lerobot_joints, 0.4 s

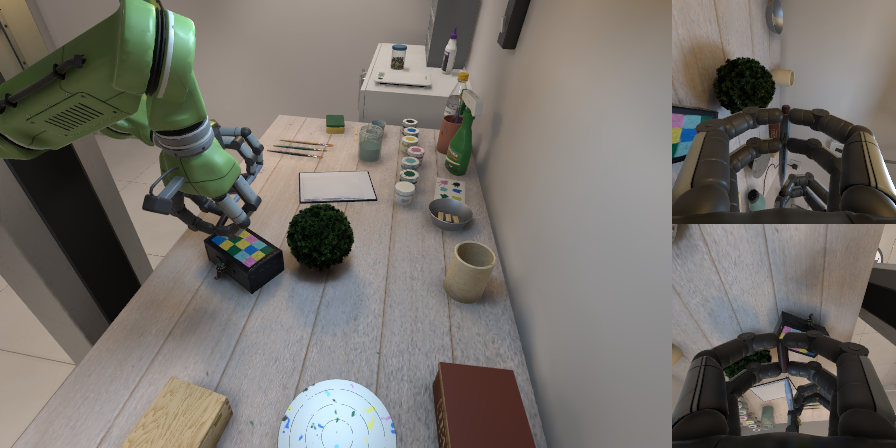R joints 0 -22 36 100 130 150 -51, 388 -151 200, 0 19 -98, -100 10 1, 3, tips 19 -12 129, 18 7 130, -18 10 131, -18 -10 129. L joints -69 -33 25 95 -45 -82 -71, 395 -12 209, 93 0 -36, 36 0 93, 4, tips 18 11 130, 18 -9 129, -18 -10 129, -18 11 130. Torso joints 829. Camera 619 -521 533, -13 77 -63, 98 18 2
{"right_j1.pos": -0.1, "right_j2.pos": -22.0, "right_j3.pos": 35.9, "right_j4.pos": 100.3, "right_j5.pos": 129.9, "right_j6.pos": 149.9, "right_j7.pos": -51.3, "right_grip.pos": 2, "right_thumb_x.pos": 18.7, "right_thumb_y.pos": -11.7, "right_thumb_z.pos": 128.6, "right_index_x.pos": 18.4, "right_index_y.pos": 7.0, "right_index_z.pos": 129.6, "right_middle_x.pos": -18.4, "right_middle_y.pos": 10.2, "right_middle_z.pos": 130.7, "right_ring_x.pos": -18.4, "right_ring_y.pos": -10.3, "right_ring_z.pos": 129.5, "left_j1.pos": -69.0, "left_j2.pos": -32.7, "left_j3.pos": 24.5, "left_j4.pos": 95.2, "left_j5.pos": -45.2, "left_j6.pos": -82.2, "left_j7.pos": -71.1, "left_grip.pos": 3, "left_thumb_x.pos": 18.4, "left_thumb_y.pos": 11.0, "left_thumb_z.pos": 129.6, "left_index_x.pos": 18.4, "left_index_y.pos": -9.2, "left_index_z.pos": 129.4, "left_middle_x.pos": -18.4, "left_middle_y.pos": -9.8, "left_middle_z.pos": 129.4, "left_ring_x.pos": -18.4, "left_ring_y.pos": 10.7, "left_ring_z.pos": 129.9, "t1.pos": 829.0}

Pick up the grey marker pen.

{"right_j1.pos": -0.4, "right_j2.pos": -21.7, "right_j3.pos": 34.7, "right_j4.pos": 101.1, "right_j5.pos": 131.4, "right_j6.pos": 149.0, "right_j7.pos": -49.5, "right_grip.pos": 0, "right_thumb_x.pos": 18.6, "right_thumb_y.pos": -3.9, "right_thumb_z.pos": 123.7, "right_index_x.pos": 18.4, "right_index_y.pos": -3.9, "right_index_z.pos": 123.5, "right_middle_x.pos": -18.4, "right_middle_y.pos": -7.1, "right_middle_z.pos": 117.7, "right_ring_x.pos": -18.4, "right_ring_y.pos": 2.8, "right_ring_z.pos": 122.5, "left_j1.pos": -68.9, "left_j2.pos": -32.9, "left_j3.pos": 24.6, "left_j4.pos": 95.2, "left_j5.pos": -45.1, "left_j6.pos": -82.0, "left_j7.pos": -71.1, "left_grip.pos": 0, "left_thumb_x.pos": 18.4, "left_thumb_y.pos": 3.7, "left_thumb_z.pos": 125.0, "left_index_x.pos": 18.4, "left_index_y.pos": 3.1, "left_index_z.pos": 121.5, "left_middle_x.pos": -18.4, "left_middle_y.pos": 2.6, "left_middle_z.pos": 122.0, "left_ring_x.pos": -18.4, "left_ring_y.pos": -3.7, "left_ring_z.pos": 120.7, "t1.pos": 829.0}
